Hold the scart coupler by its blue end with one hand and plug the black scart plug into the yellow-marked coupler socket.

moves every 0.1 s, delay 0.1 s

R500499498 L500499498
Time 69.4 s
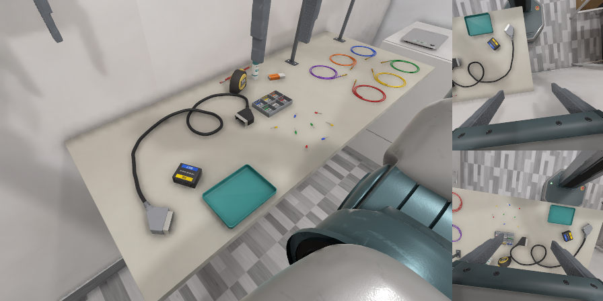C547 R532552363500600500424500435128e611498336 L417543342500600500424500435128e393513268

R499501499500502499500 L503501498500502500500
R499503501499505499492 L509505497500504499491e502496501
R497509503496511497500 L520512496499509499500e503492498
R495516506493517496492 L531520494497514498492e506487497
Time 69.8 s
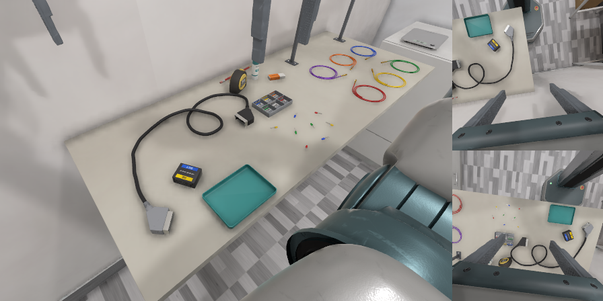C547 R532553364501600499422500438120e611498336 L418544342500600500422500437119e393513268

R493524509490525494500 L543529492496520497500e510486500
R491530512488531494493 L551535491495524497492e513493506
R490533514486535494500 L556538490494526497500e516504514
R489535515485536496491 L557539490494527497492
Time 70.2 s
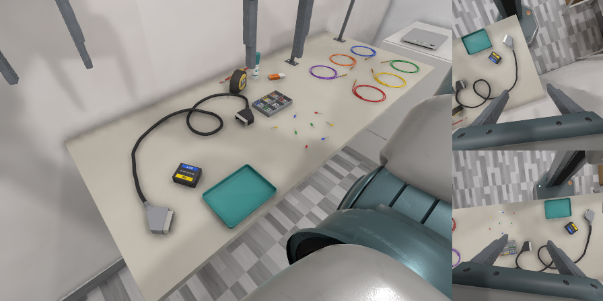C547 R529561367505599487408500462105e604495339 L432554340502600495410499456103e396508268

R489536515485537497500 L558539490494527497500
R490536515484537499492 L558539489494527498492
R489536514484537501500 L558539489494526499500e530515526
R490536514484537502492 L557540489494526499494e534510525
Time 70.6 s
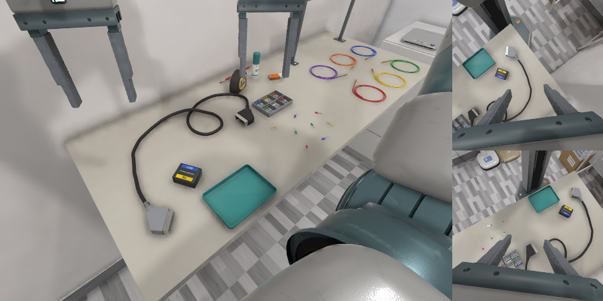C547 R526573372499595467400500503088e597497346 L451567337501599487401499485087e402513275

R490537515485537504500 L555541490494525499500e536513525
R489537515485537506494 L553543491494524500496e537520526
R489538515486537507500 L549546491495521500500e536528527
R489537515487535508497 L545549492496519500500e534530525
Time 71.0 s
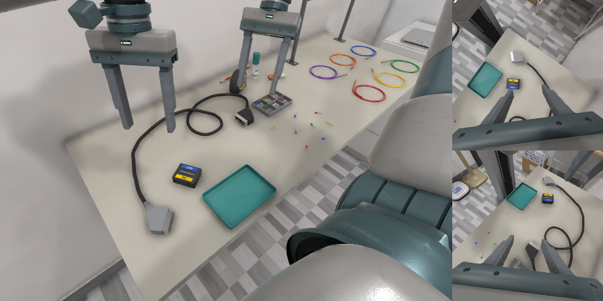C547 R522585377479587455410500543074e598506351 L469581334497598480401500513077e412517283

R490535513490531508500 L537548493497515500500e529530521
R491531511492526508500 L529545494498511500500e523527516
R493525508495518506500 L520535495499507500500
R495517505497512504500 L511526496
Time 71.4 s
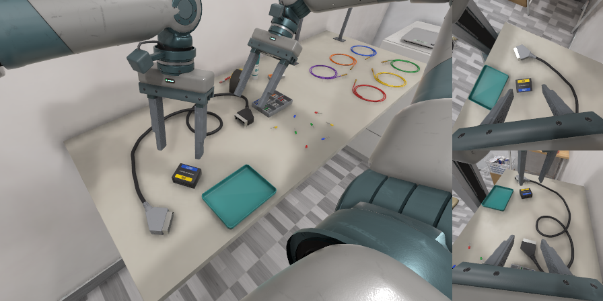C547 R519597382457579456429500571071e604517352 L480596333493597477404500529077e421526289

R497510502 L506515497500502500500
R499505500
hold
L500500499
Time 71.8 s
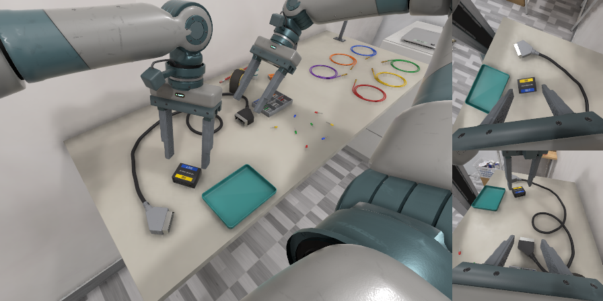C547 R518600383451577458435500576071e607522353 L483601332492597477405500532077e424530291

hold
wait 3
R500497498 L500498498
R500497497
L499498497
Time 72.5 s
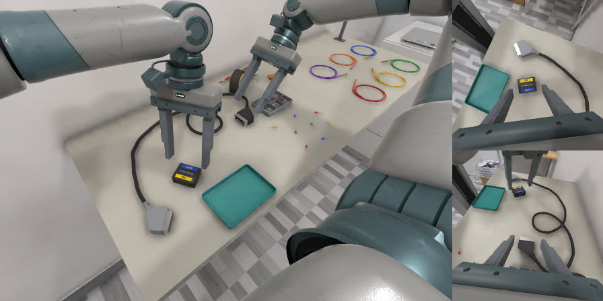C547 R518600383451577458435500576071e607522352 L483602332492597477405500532077e424530291

hold
hold
L500499499
hold
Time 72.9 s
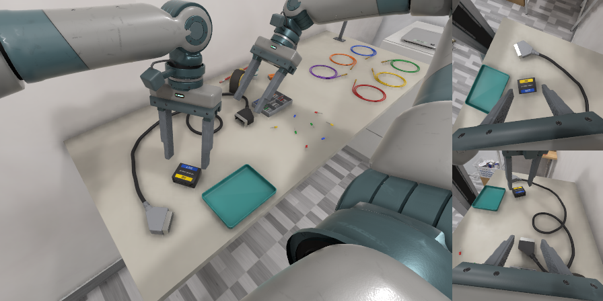C547 R518600383451577458435500576071e607522352 L482601332492597477405500532077e423530291

L500500499
R500504499 L500505499
R500511499 L500511499
R500520499 L501520499
R500526499 L501526499
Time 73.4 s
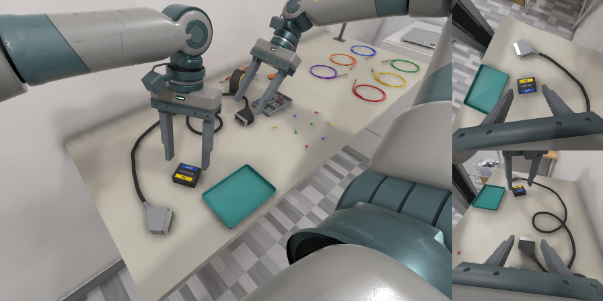C547 R518602383451577458435500576071e607522353 L482603332492597477405500532077e423531292

R501525499 L502525499
R501519499 L501519499
R501510498
R500504498 L500505498
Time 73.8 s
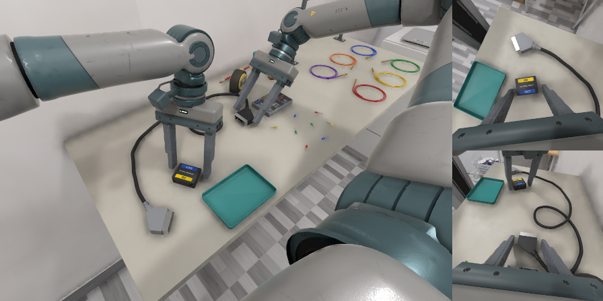C547 R518610383451577458435500576071e606525354 L483611332492597477405500532077e424536292

hold
hold
L500499499
R500498499500500500460 L500499499500500500460
R500498498500500500460 L500499499500500500460
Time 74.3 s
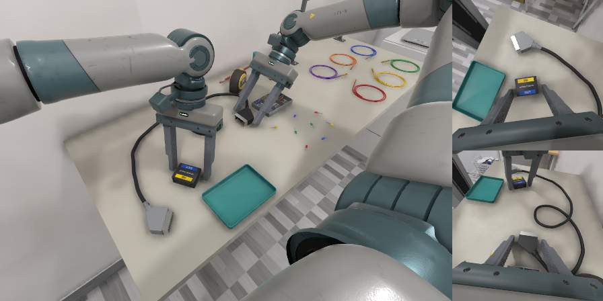C547 R518611383451577458435500576071e606526355 L483612332492597477405500532077e423537293

R500498498500500500460 L500499498500500500460
R500499498500500500490 L500499498500500500460
R500499499500500500490 L500499498500500500490
R500499499500500500490 L500499499500500500490
L500499499500500500490
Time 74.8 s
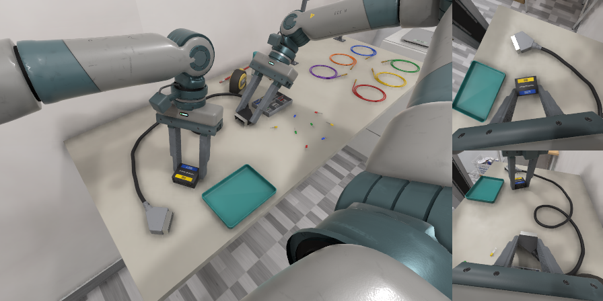C547 R518611383451577458435500576048e606526355 L483612332492597477405500532054e423537293

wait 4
R500496498 L500493499500502500500
R500492498 L501485500500505500500
R499486496500498500500 L503471501500512500500e510484500
R499480494500495500500 L505462502500520500500e515478500
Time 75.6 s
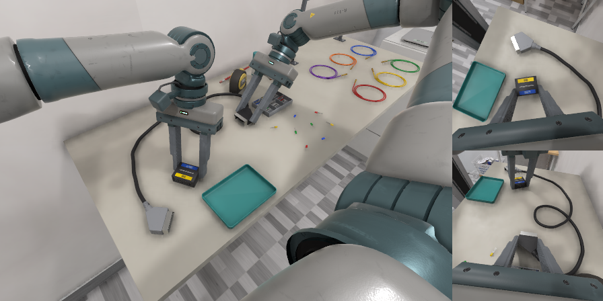C547 R518610383451577458435500576048e606526355 L483611332492597477406500534054e424536293

R496477489500488500500 L507464503500531500500e519479501
R494477485501481500500 L509472504500539500500
R492483481500476500500 L510485505500544500500
R491490479500473500500 L510492505501546500500
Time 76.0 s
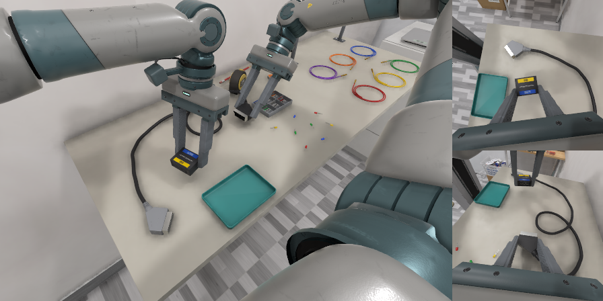C547 R517605381456577453427500568048e603522355 L485600334486597480420500560054e428530293

R491496479500474501500 L510497505501547500500
R492500479500477501500 L510498505501547500500e512497502
R493503480500482501500 L511499505500547500500
R494505481500487500500 L511499505500547500500
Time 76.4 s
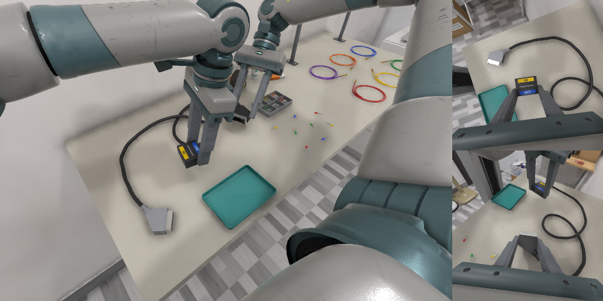C547 R514603374471577443411500545048e593518360 L488599336478597491460500592054e433529294

R495505485500492500500 L511499505500547500500
R496504490 L511499505501547500500
R498502494 L510499505501547500500
R499501496 L510498505501548500500e494501499
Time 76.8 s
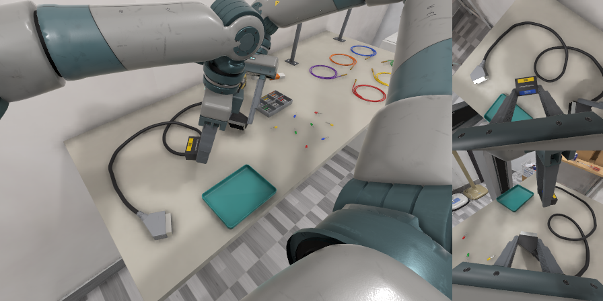C547 R513604370478577440406500534048e589518361 L492598338476597503512500599054e434529294

L511498505500548500500e491501498
L510499505500547500500e490502498
L511499505500547500500
L511499505500547500500
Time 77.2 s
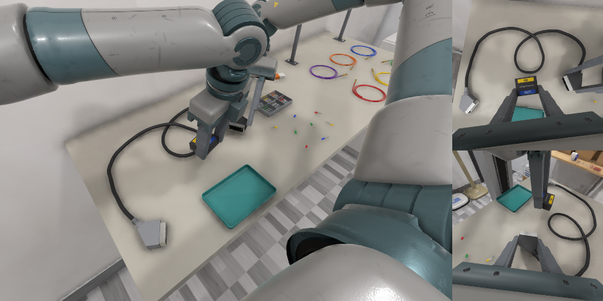C547 R512605369478577440406500534048e589518361 L495598340481597515561500579054e431529293

L511499505501548500500
L510498506501548500500
L510499505501548500500
L510499506500547500500
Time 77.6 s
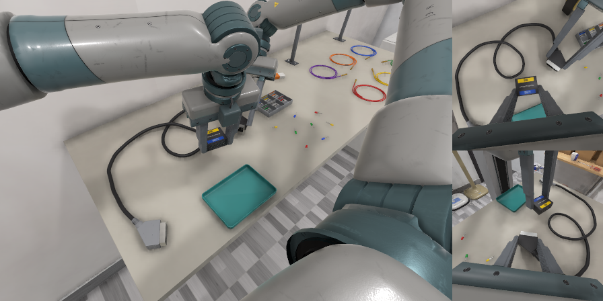C547 R512605369478577440406500534048e589518361 L499598342491597523593500537054e427531292

L512502508500545500500
L513506512500542500500
L514513517501533500500
L514518521501523499500e510518506
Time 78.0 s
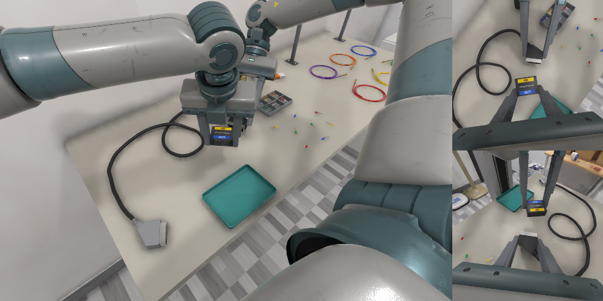C547 R512605369478577440406500534048e589518362 L502599345503597524599500486054e424536292

L511518519
L508513515
L504507508
hold
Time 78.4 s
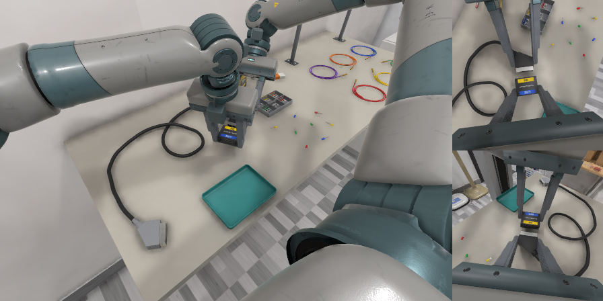C547 R512605369478577440406500534048e589518361 L506605352509597523594499467054e426541294

hold
hold
R500497498500499500500 L500499500501501501500
R500496497501498499500 L501499501
R499496497 L501499503
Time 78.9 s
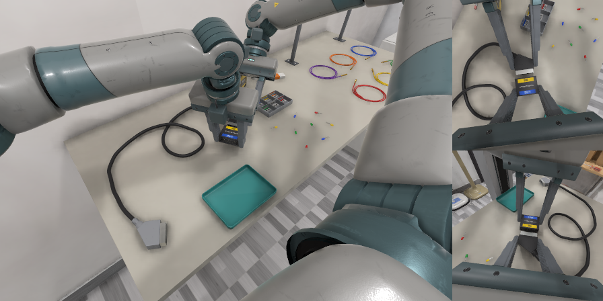C547 R512605369478577440406500534048e589518361 L507606353509597523594499467054e427541294

R499497496 L501499503
L501499503
R499498497 L501499503
R499498496499500501500 L502498503501500500500
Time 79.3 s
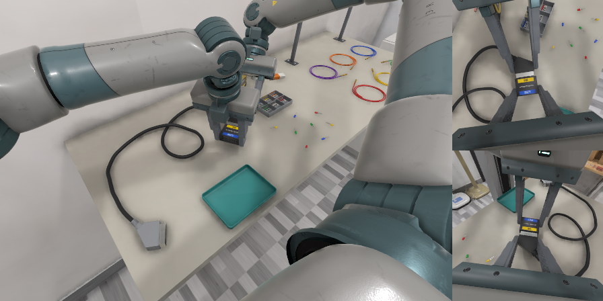C547 R512604368480577440406500533048e588517361 L507606354508597524594500466054e428541295

R499497495 L502498504502500500500
hold
R499497495
L501499502501500499500
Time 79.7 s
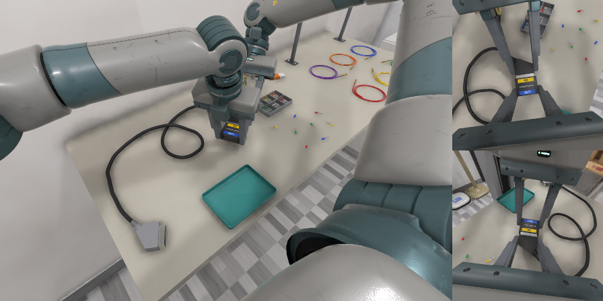C547 R512604368479577440406500533048e588517361 L507606355508597524594501466054e429541295

hold
hold
R498498493498496500500 L500499502501502499500
R497498491498494500500 L500499503501503498500
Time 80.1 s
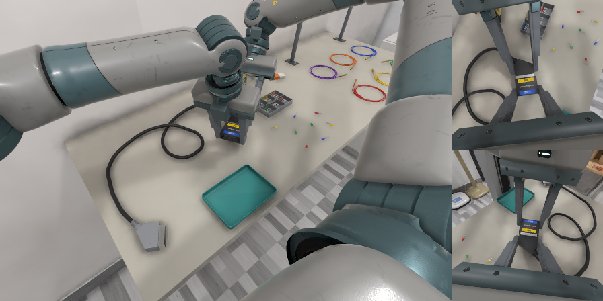C547 R512604368479577440406500533048e588517361 L508606355508597524594500466054e429541295

R496498491498494500500
R497498492498497501500
R498498491498503501500 L502499503502496499500
R499498490498508501500 L504499502502491500500
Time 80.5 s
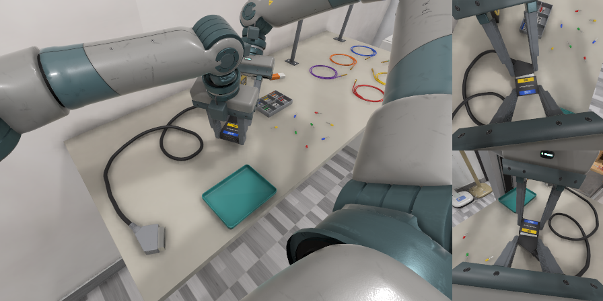C547 R512604368482578440404501529048e586516362 L507606355510597523593499464054e428542295

R499498490498508501500 L504499502502491500500
R499498491498505501500
R497498492498498501500 L500499504502502499500
R495498492498492501500 L498499505502507499500
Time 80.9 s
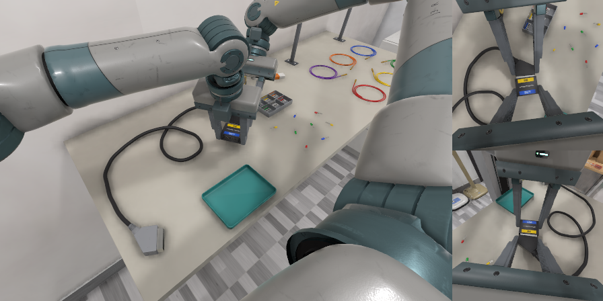C547 R512604367478578441406500535048e589517361 L508606355508597524595500470054e429541295

R496498491498491501500 L498499505502508499500
R497498491498494501500 L500499504
R499498491498501501500 L502499503502498499500
R500498490498506501500e506501498 L504499502502494499500
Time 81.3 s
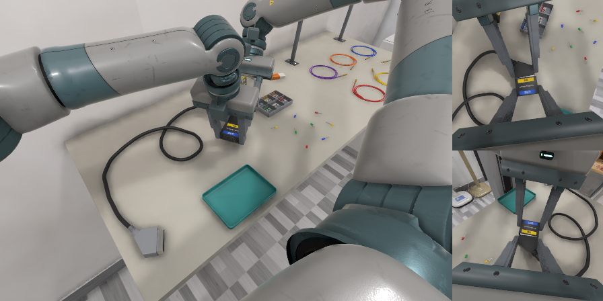C547 R512604367482578440405501530048e587516362 L507606355509597523593500464054e429542295

Re506501498 L504499502502493499500
L502499503
R497498492497499501500 L500499504502500499500
R496498492497496501500 L499499504502504499500
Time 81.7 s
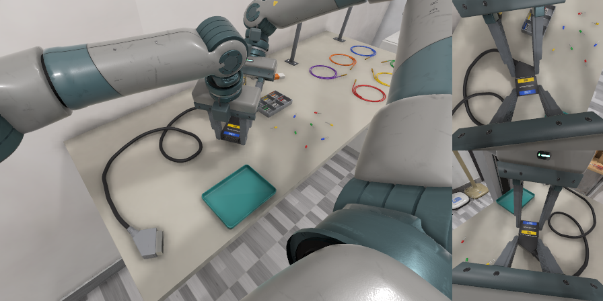C547 R512604367479578441406500534048e588516361 L508606355508597524595500469054e429542295

R496498492498495501500
R497498492498496501500
R498497492498498501500 L502499503502501500500
R499498492498500501500 L502499503502500500500
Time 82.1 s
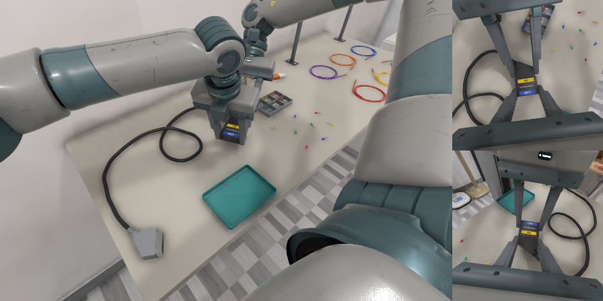C547 R511604366480578440405501532048e587515361 L507606355509597524594499467054e429542295

R499498493
R499498494 L501499503
R499498495499500500500 L500499502501500500500
R499499497500500500500 L500499500
R500499498 L499499499500500501500
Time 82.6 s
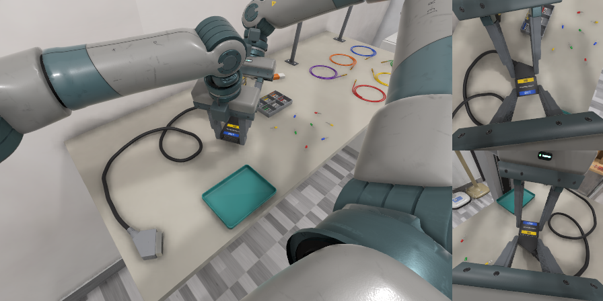C547 R512604367480578441405500532048e588516361 L508606355509597524594500466054e429542295

R500499499501500501500 L499500498
L499499498499501501500
R501499500501500500500
L499499497
hold
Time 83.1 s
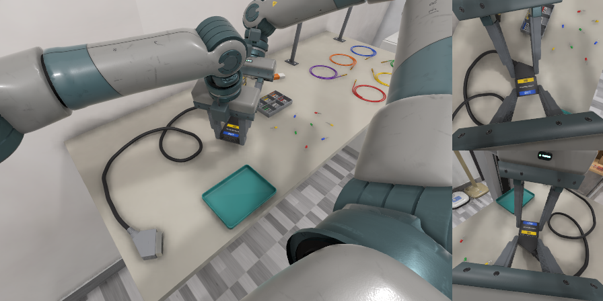C547 R511604367479578441406500533048e588516361 L507606355508597524594500466054e429542295

hold
R500499499 L499499498500500501525
R500498499500500500500 L500498498500501501500
R501498500500502500500 L500493498
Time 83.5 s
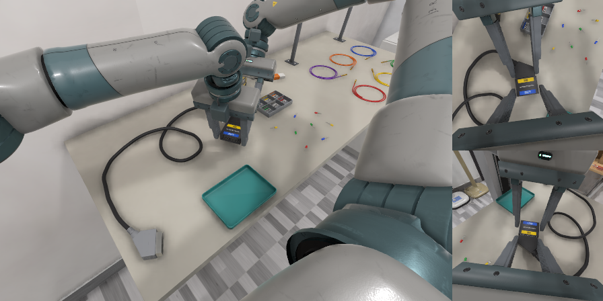C547 R512605367479578441406500533048e588516361 L507606355508597524594501466077e429542295

R502498502500504500500 L499487496
R504498507500509501500 L497477490
R505499512500513501500 L494468482
R507499516500517501500 L490463473
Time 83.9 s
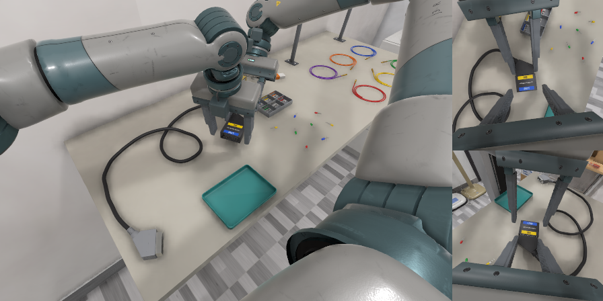C547 R512604368476578442408500538048e590516360 L507602354508597524594501465079e429540294

R508501519500520500500 L488462466e479475489
R508503520499522500500 L488467465
R508506520499522500500 L489472468
R508509518500519500500 L492480476
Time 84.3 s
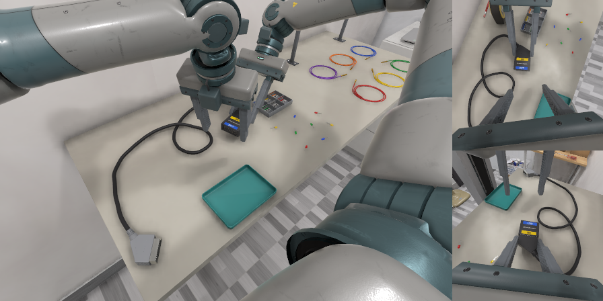C547 R515605375463577448418500558048e598519358 L503590344508597524594501465079e422532291

R507511515500516500500 L495486483
R505511510501511500500 L496492490
R502510506500507500500
R501507502 L499498497
